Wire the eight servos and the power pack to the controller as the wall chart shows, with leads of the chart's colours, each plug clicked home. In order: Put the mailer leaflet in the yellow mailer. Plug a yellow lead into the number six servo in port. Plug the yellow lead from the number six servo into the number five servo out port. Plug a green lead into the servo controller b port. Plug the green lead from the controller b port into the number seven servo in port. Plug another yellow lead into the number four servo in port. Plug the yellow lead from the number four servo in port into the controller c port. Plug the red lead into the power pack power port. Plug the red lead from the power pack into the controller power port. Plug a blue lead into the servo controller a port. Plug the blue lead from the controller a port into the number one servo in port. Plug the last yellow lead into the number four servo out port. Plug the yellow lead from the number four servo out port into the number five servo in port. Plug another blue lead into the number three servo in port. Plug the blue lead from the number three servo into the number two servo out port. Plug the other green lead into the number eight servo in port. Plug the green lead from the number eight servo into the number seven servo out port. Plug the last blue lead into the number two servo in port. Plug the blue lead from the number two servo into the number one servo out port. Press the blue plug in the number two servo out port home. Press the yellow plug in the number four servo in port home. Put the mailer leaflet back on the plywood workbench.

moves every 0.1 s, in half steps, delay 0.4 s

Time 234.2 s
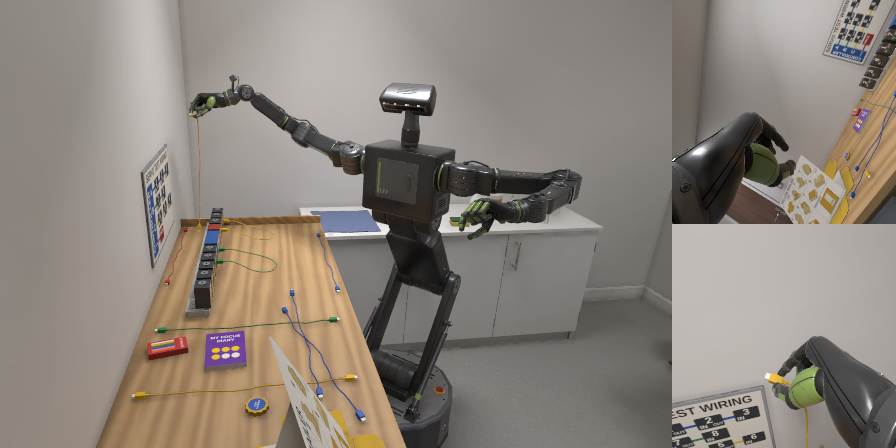C520 R366559727449560438414464537003t516534624i517558625m506545563r490543556l478542551e470586758 L590611545437553444572566481006t515468624i515437625m506457574r490460566l478461559e687598621

R543426445488494512500t501511496
R544444438493490508500t501513495i502485494
R546464432496488502500t501516494i502482493
R551476430499486498500t501518493i503480492
R555482428501484497500t502521492i504479491
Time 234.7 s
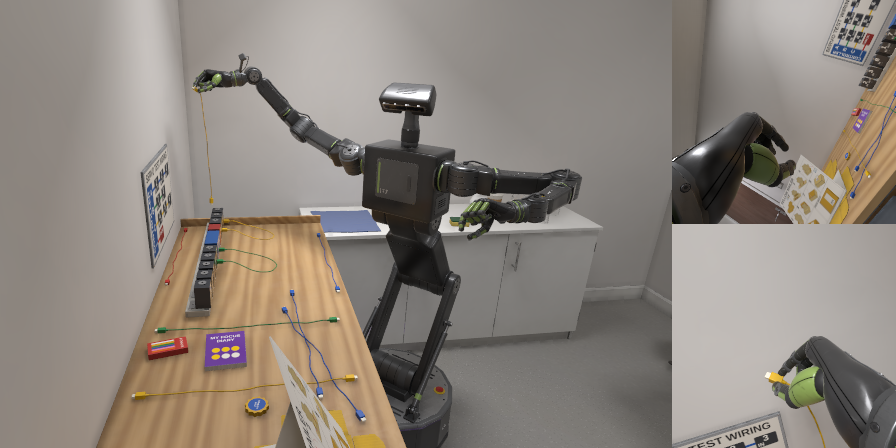C520 R374535719443547432418459541002t517535624i516559626m506545563r490543556l478542551e470579756 L590611545437553444572566481006t515468624i515437625m506457574r490460566l478461559e687598621

R560486426502482495500t502523490i504476489e514476502
R566488428504484494500
R548490451503488497500t502523491i503476489
R519496478t502520493i501478490
Rt503519493
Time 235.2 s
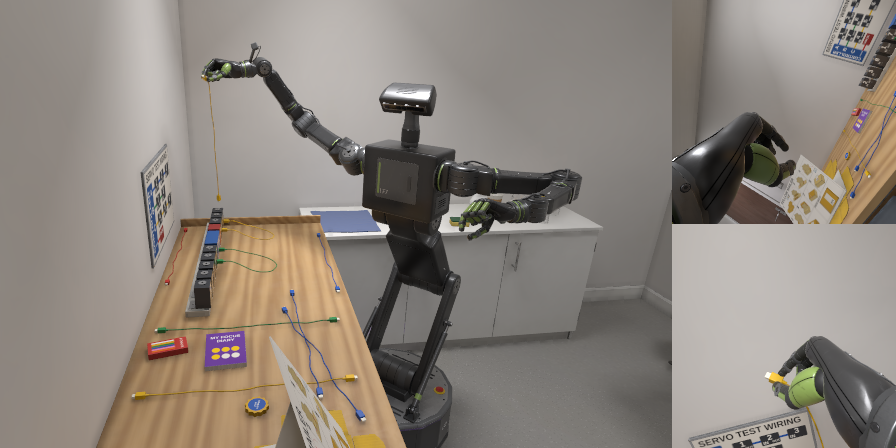C520 R388527701452545425414460531002t517535624i516558625m506545563r490543556l478542551e473574757 L590611545437553444572566481006t515468624i515437625m506457574r490460566l478461559e687598621

R496500500t503512496i500486494
Rt503510497i501490496
hold
R500498496t501510497
R499500494i502489497
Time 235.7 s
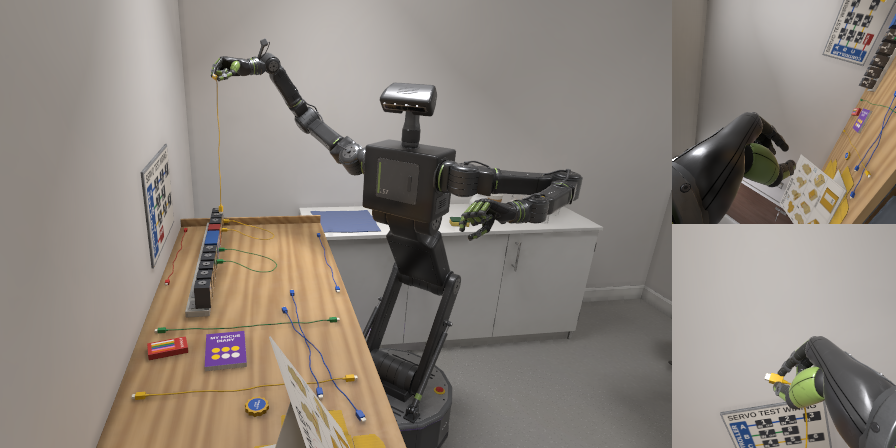C520 R396525693458547422411461525001t515535624i516558625m506545563r490543556l478542551e474572757 L590611545437553444572566481006t515468624i515437625m506457574r490460566l478461559e687598621

hold
hold
hold
R530496469501494497500
R563494440503486497500
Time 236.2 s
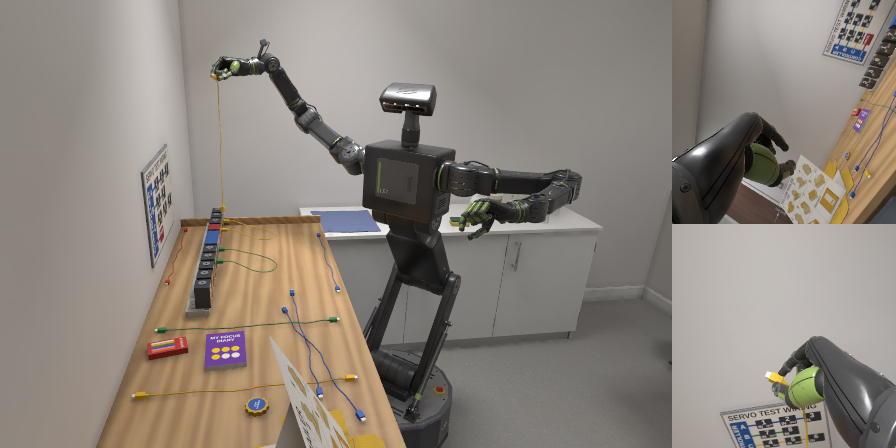C520 R396525693458547422411461524002t517535624i516559625m506545563r490543556l478542551e474572757 L590611545437553444572566481006t515468624i515437625m506457574r490460566l478461559e687598621

R578494426503484497500
R578496426503484497500t500510497
R580500430503482497500t500513496i502487495
R580500434503482497500t500515495i502484494
R579502437502482495500t501518493i503482492
